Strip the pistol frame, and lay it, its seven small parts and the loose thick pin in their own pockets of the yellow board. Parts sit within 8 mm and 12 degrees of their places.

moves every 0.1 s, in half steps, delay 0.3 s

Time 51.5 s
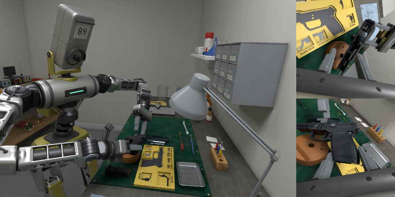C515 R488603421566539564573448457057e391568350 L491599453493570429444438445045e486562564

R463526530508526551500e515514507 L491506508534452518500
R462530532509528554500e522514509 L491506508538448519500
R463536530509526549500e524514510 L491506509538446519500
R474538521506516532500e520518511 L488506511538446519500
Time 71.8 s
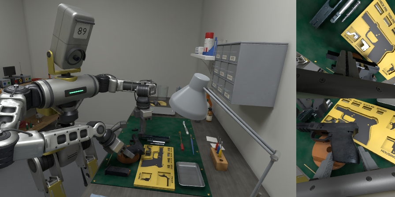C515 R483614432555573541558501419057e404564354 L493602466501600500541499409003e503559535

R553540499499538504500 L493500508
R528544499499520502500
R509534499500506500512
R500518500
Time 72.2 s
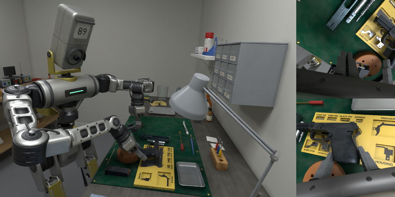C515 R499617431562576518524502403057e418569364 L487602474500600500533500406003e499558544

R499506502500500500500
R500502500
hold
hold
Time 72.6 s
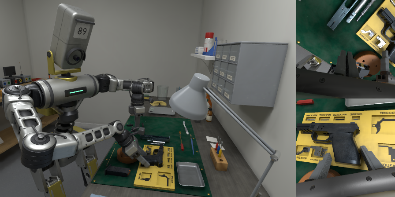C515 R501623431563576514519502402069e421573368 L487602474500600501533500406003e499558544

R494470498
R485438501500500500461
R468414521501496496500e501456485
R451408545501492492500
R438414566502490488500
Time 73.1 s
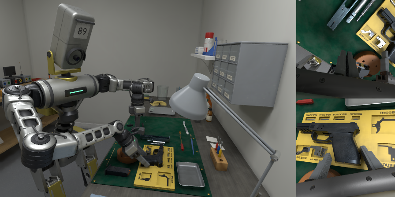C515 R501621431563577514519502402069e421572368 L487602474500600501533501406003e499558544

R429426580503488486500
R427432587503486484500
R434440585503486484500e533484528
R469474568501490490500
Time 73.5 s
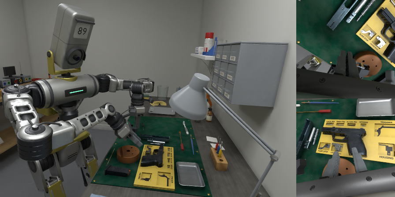C515 R491602439566573517523502403030e421565366 L487602474500600500533500406003e499558544

R505506548500494494500
R516514527
hold
hold
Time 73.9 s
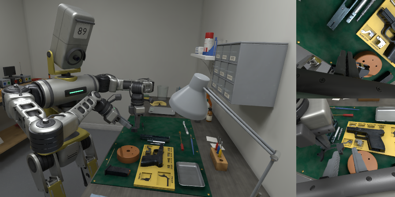C515 R479591456572565525532501405030e428562372 L487602475500600501533500406003e499558544

hold
hold
R511514504
R522524509500502500500
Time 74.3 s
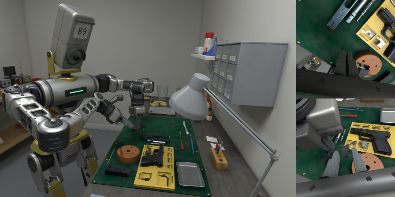C515 R481593459572564526533500406030e430564374 L487602474500600500533500406003e499558544

R524526510
R520518509
R511510504
hold
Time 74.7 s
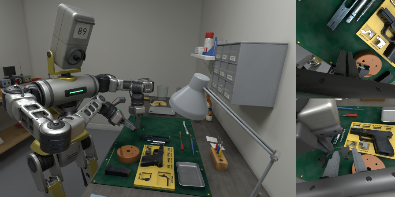C515 R484596461572564525532500405030e430566376 L487602474500600501533501406003e499558544

hold
R500500500500500500470
hold
hold
hold
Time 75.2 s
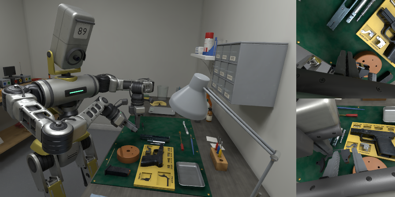C515 R486598461572564525532500405030e431567377 L487602474500600500533500406003e499558544

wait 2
L497500508
L495500515
L493500521
L492500525
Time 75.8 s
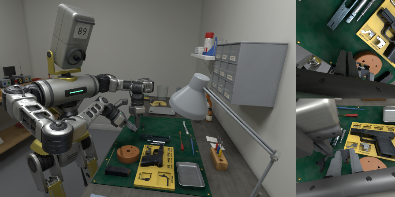C515 R486598461572564525532500405019e431567377 L487602474500600500533500406003e499558544

L491500527
L494502525
L496502520
hold
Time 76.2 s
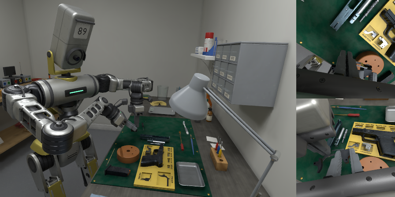C515 R485598463572564527534502406019e431568377 L486602478500600499534499406003e497558548

hold
hold
L525500513
L551500519500502500500
R500500500 L570504494499506496500
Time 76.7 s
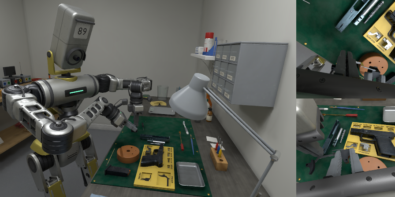C515 R486598461572564525532500405019e431567377 L485602481500600501533501406003e496557551

L577510452501510492500e526506454
L575514415501514490500e542510419
L569514394499514489500e543510396
L565514387498516487500
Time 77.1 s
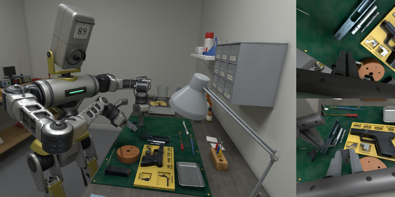C515 R486598462572564525532500405019e431567377 L494602482501600500532500405003e495557553

L562514384498516487500
L558516382500518487500
L553516380501518485500
L545518378499520483500
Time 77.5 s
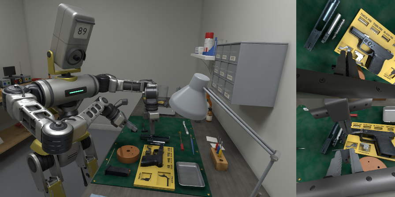C515 R486598461572564525532500405019e431567377 L509605462508600500521499402003e503559533

L540520374497522482500
L532522372499524483500
L525524375499524483500
L516538394499522485500
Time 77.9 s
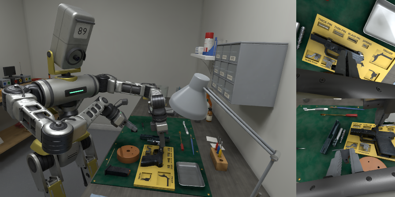C515 R486598461572564525532500405019e431567377 L521609437517599500508498400003e506561509

L512552420498516487500
L506554456498510493500
L501544484499504497510
L499526497
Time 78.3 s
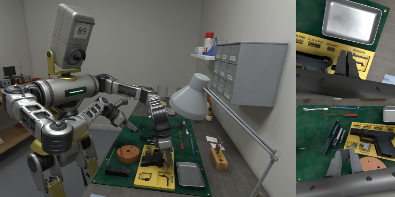C515 R486598461572564525532500405019e431567377 L526614415526596497493498400003e500562486

hold
hold
hold
hold
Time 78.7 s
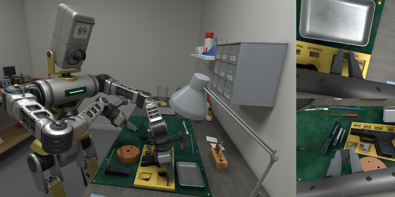C515 R486598461572564525532500405019e431567377 L528624407530595495487499401013e497566480

L500476500
L501448503498500499523
L500418519497506497500
L497410541496512494500
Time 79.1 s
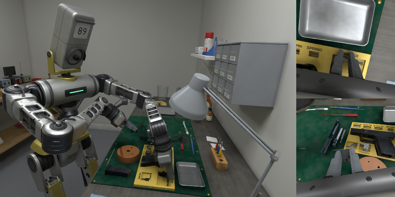C515 R486598461572564525532500405019e431567377 L528624407530595495487499401013e497566480

L497436571492522491500
L496474596489530490500
L494500614489534490500
L489506621487536487500
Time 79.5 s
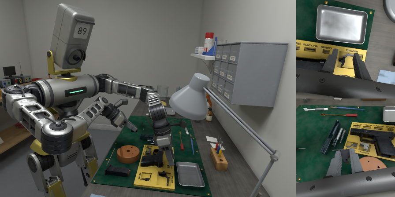C515 R486598461572564525532500405019e431567377 L527607412533594490481496402036e501559487

L489506623486536485500
L489506623485536487500e463492673
L487506622487536487500
L483504621487536487500
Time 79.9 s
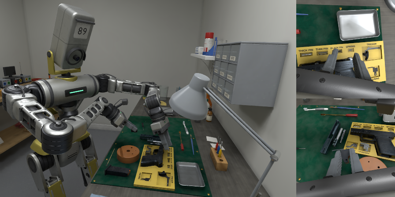C515 R486598461572564525532500405019e431567377 L525606436537589472457490410036e506560519

L479504620487536487500
L475502620489534488500
L470502616489530488500
L465502611489528490500
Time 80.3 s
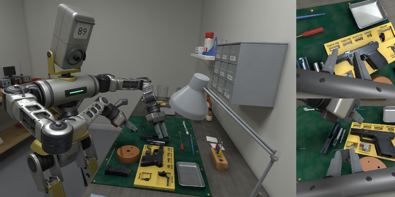C515 R486598461572564525532500405019e431567377 L522607462536581454434488426036e494557554

L466504602491526491500
L470502591492524491500e396462546
L472502583494522492500e404486534
L472500583492522491500e405506525
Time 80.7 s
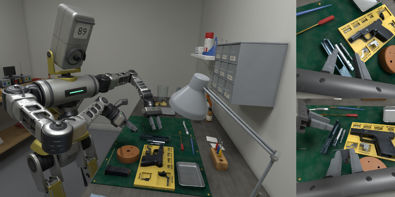C515 R486598461572564525532500405019e431567377 L515608486531574440418488444036e468549579

L467502586492522491500e400518521
L463502591492524491500e403530514
L460502601491528491500e405540506
L457502610489530490500e414544499
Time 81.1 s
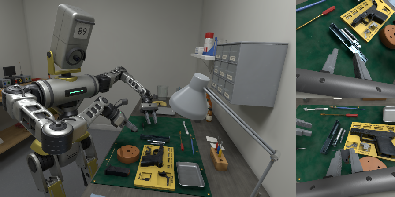C515 R486598461572564525532500405019e431567377 L509608502526570433411491456036e446544586

L455500616489530490500
L457504610489528488500
L468518582492522491500
L481528551497514495500
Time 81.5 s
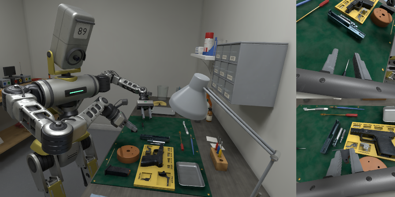C515 R486598461572564525532500405019e431567377 L500608527517562423403496476036e426552588

L492520523501508498500
L497508508
hold
hold
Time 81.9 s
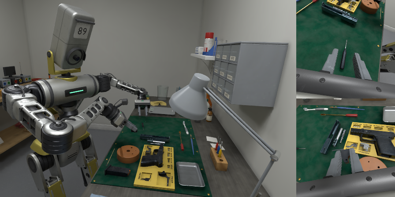C515 R486598461572564525532500405019e431567377 L494611541510557418401500488036e420557587

L500520494
L500538487501500503500
L501548485
L500546487
L501538490e507520498
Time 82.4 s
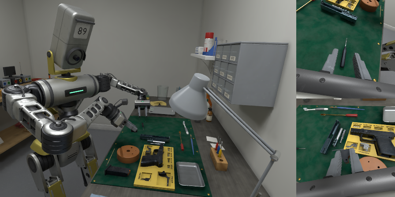C515 R486598461572564525532500405019e431567377 L493614542509557418401500489036e421558587

L500528494
L501516498
L500506500
hold
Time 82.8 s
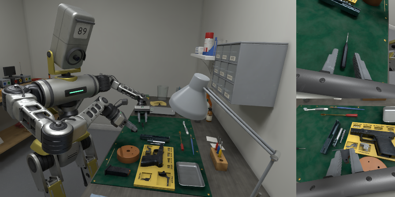C515 R486598461572564525532500405019e431567377 L494623539508557419401499489036e423561587

L500500500500500500464
hold
hold
hold
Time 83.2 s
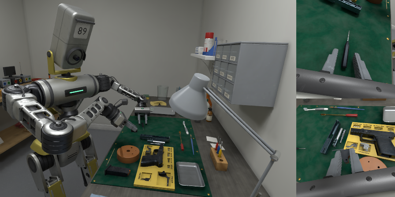C515 R486598461572564525532500405019e431567377 L494625539508558419401499489036e424562587

hold
hold
L500476500
L500450500
L498440499
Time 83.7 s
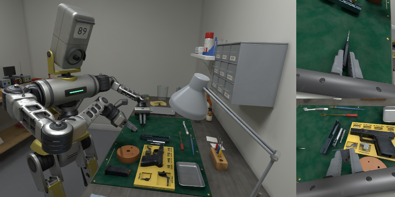C515 R486598461572564525532500405019e431567377 L494625539508558419401499489013e424562587

L499446497
L500466500
hold
L500498500
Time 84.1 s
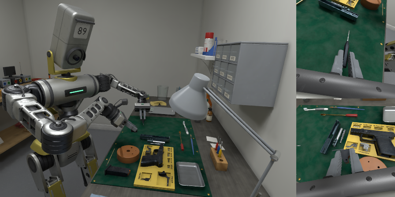C515 R486598461572564525532500405019e431567377 L493616539508558419401500489013e422559587

hold
R499500502500502500500 L502498494
R503504511500514500500 L502494475500504500500
R503508522500528500500 L504488449500508500500
R504512533500542500500 L508480420500512500500e530500504
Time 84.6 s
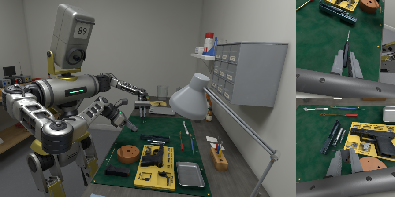C515 R486598461572564525532500405019e431567377 L493613539508558419401499489013e421557587

R504514539498548499500e550500603 L508472399500514500500
R503512537498544499500e544482597 L508470389498516499500
R501508528498536499500e531474578 L506470388498518499500
R499506515500520500500e515484543 L504470392499516497500
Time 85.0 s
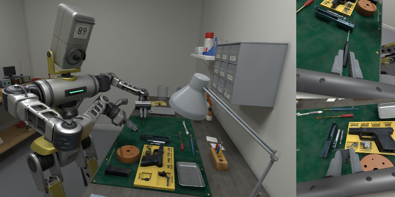C515 R486599465575564515519501402019e437570388 L494611531505558418400499493013e425557587

L497476400500512500500
L487484424500508500500
R500498500500500500500 L480492451
L486498478
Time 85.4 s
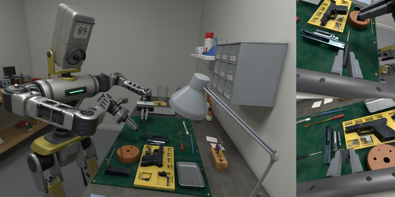C515 R486601472576564491489499401019e443566404 L496604505494557418400500507013e440556587

hold
L500500500
hold
hold
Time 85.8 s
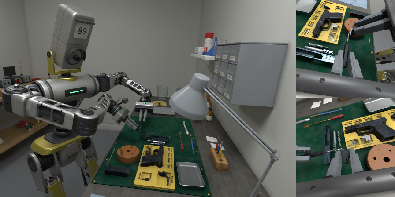C515 R486601472576564491488500401019e443566405 L493602493491557419401500511013e447554586

L494496504
L491494508
L488496504
L489500503
L494500498
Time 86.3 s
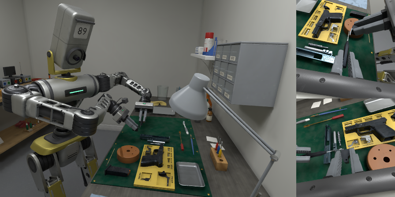C515 R487601472576564491488500401019e443566404 L493601494491557419401500511013e446554587

L496500492
L499500491
L497500491
R501500504 L499500491
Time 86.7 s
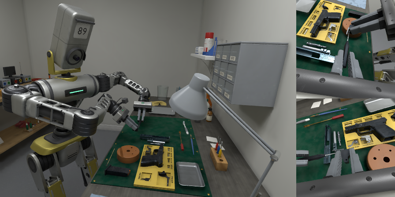C515 R486601472576564491488500401019e443566404 L491601494491557419401500510013e444554587

hold
hold
hold
L499498502
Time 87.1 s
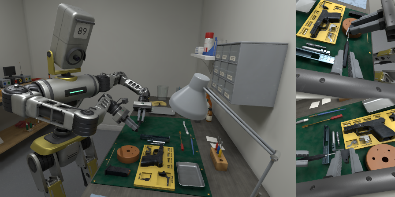C515 R487601471576564489487499401019e443566404 L491601493492558419400500510013e445554587

L504498506
L513500504
L519500500
hold
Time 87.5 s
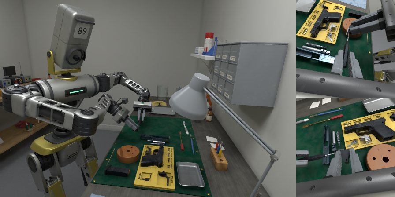C515 R487601471576564490488499401019e443566404 L491601494491558419401500510013e444554587

L504500499
hold
hold
L494504500
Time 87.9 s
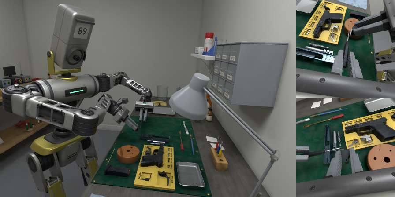C515 R487601472576564491488500401019e443566405 L494601494491557419401500511013e447554587

L486508497
L484506499
L485502499
L492500497
L496500492
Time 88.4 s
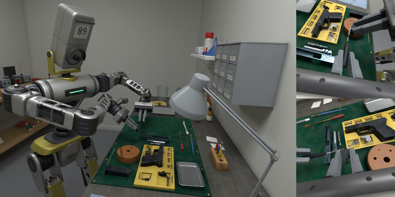C515 R487601472576564491488500401019e443566405 L492602493491557419401500511013e446554587

L499500489
L499500491
hold
hold
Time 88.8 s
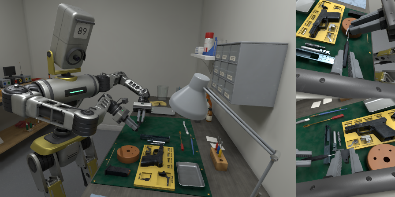C515 R487601471576564490488499401019e443566405 L490602493491557419401500510013e445553587

hold
L502500494
L504500495
L504500495
L504500495
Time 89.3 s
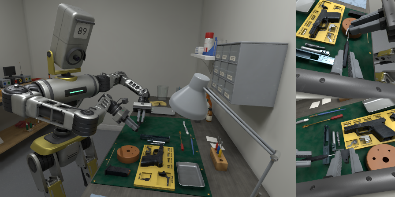C515 R487602471576564490487499401019e443566404 L490602492492558419401500510013e446553587

Le503508499
hold
hold
hold
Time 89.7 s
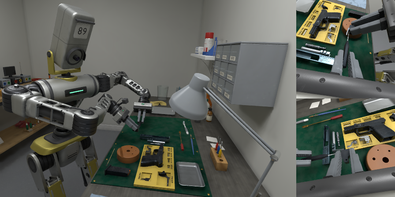C515 R487602471576564489487499401019e443566404 L491602492491558419401500511013e447553587

L501500503
L504500512
L515500526
L524502542500498500500
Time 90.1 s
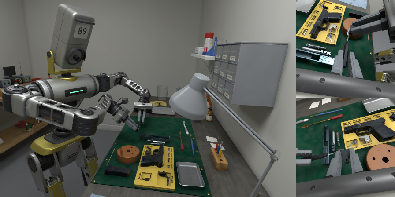C515 R487602471576564489487499401019e443566404 L491602492491558419401500510013e446554587

L520514568500494500500
L509526592500488500500
L501534606500484500500e422512506
L497536611500484500500e428512501
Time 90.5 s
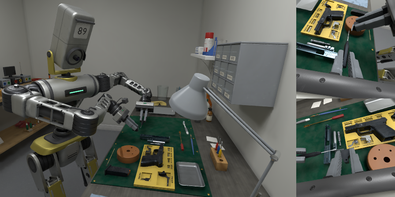C515 R487601472576564491488500401019e443566405 L494602497492557419401500510013e444555587

L497536611500484500500e437512498
L496540606502484501500
L497554585502486501500
L496564562500490500500
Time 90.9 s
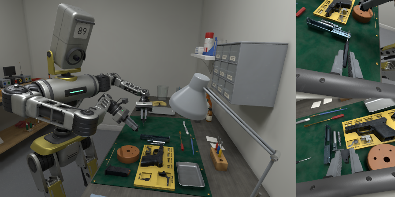C515 R487601472576564491488500401019e443566405 L495610522502557418400500498013e430557588

L497558533
L501542511502498501517
L500522500502500501500
L500508500
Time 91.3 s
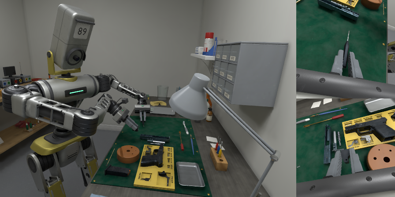C515 R487601472576564491488500401019e443567404 L494621538509557418401500489013e423560587

hold
hold
hold
R504494495489486496500e504462493 L500472500
R509488491475472494500e506436483 L502442494499502502483e487480502
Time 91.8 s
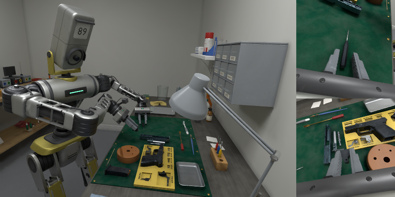C515 R487601472576564491488500401019e443566405 L494625539509557418401500489030e424561587

R513484485465462491500e502436475 L502424469496508513500e511476504
R516482484461456489500 L506422437493514527500e549476506
R518480485458454488500 L512438407489522539500
R516482484458454488500 L514460389487528546500
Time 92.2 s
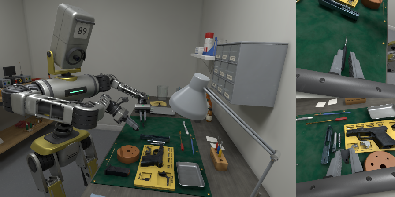C515 R488600471579561493498491400019e444560403 L494619538508557418401500489016e423559587

R515484486457452490500 L516470381485530552500
R515482486458454488500 L517470379487530552500
R512484489463458490500 L518468382487530552500
R509488491471466492500e485454482 L518468384485530552500
